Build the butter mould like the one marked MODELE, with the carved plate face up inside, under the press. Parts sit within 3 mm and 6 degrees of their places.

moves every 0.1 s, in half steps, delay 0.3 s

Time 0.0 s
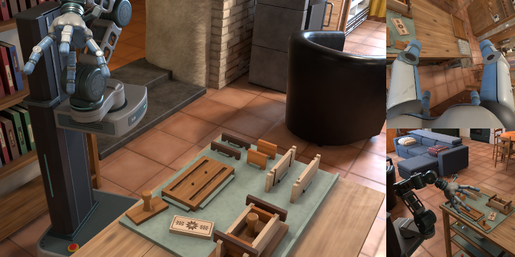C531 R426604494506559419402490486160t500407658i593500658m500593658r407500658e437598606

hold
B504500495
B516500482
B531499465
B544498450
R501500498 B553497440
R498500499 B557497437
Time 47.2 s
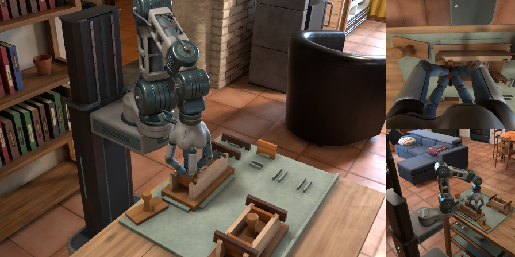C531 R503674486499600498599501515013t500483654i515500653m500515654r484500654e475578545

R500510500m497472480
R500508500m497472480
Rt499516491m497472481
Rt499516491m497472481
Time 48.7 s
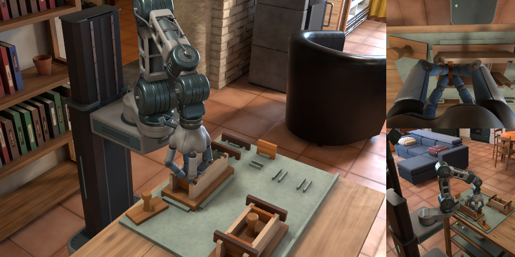C531 R503677485499600498599501515018t500481654i518500654m500518655r481500655e475578544

R512462508
R537458529m500501501
R562462550
R579476562
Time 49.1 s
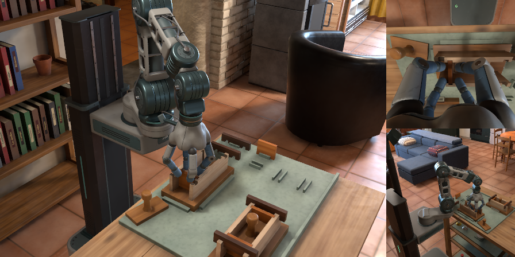C531 R503674486499600498599501515039t500470657i528500656m500528656r471500656e475578545

R586490566
R587498569
R587500569503498499500
R587502569
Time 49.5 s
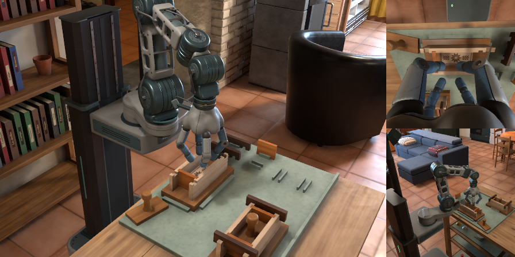C531 R514667494499600498599501515039t500471658i529500657m500529657r470500657e475578552

R586504566
R587504569
R587504569
R585506568503498499500
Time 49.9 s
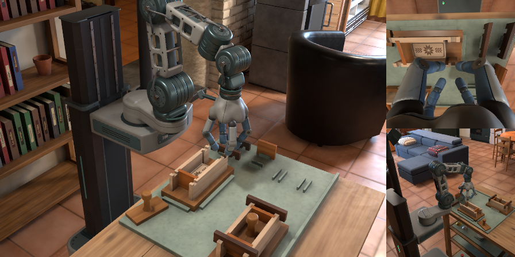C531 R532667509499600498599501516039t500471658i529500657m500529657r470500657e481578555

R584510566
R579516562
R570522555
R555528543
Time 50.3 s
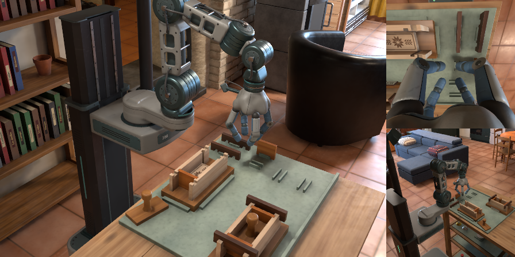C531 R550668523499600499599501517039t500471658i529500657m500529657r470500657e491578556

R537532529
R518530514
R505524504
R500514500501498498500
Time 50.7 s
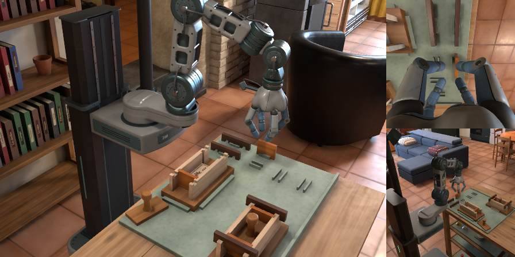C531 R565672535499600500599501517039t500471658i529500657m500529657r470500657e503578558

hold
hold
Rt500501500
R498504499t500502499i497500499m500497499r502500499
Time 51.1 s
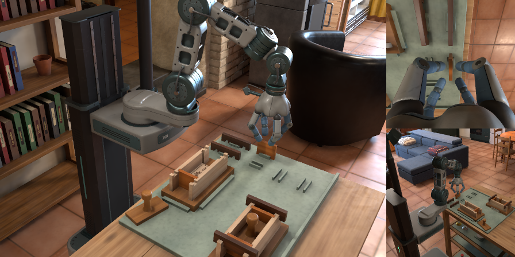C531 R567677537499600500598501517039t500471658i529500657m500529657r470500657e507579557

R498510499500502500500t500508497i489500496m500488496r511500496
R498518499t500502499i497500499m500497499r502500499
R500522500t500507497i490500496m500490496r510500496
R500520500t500498501i502500501m500502501r498500501
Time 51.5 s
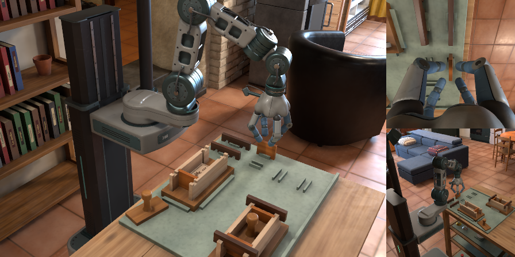C531 R567678537500600500598500518037t500472657i528500657m500528657r471500656e507578557

R500514500t500504499i494500498m500493498r506500498
R500508500t500497502i503500502m500503502r496500502
Rt500503499i495500499m500495499r504500499
Rt500496502i506500503m500507503r495500503
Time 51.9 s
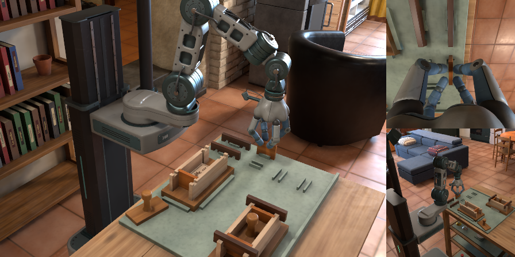C531 R567682537500600500599500517025t500477655i521500654m500521655r478500654e509579557

hold
Rr495500503
hold
Rt500505500i496500500m500496500r504500500
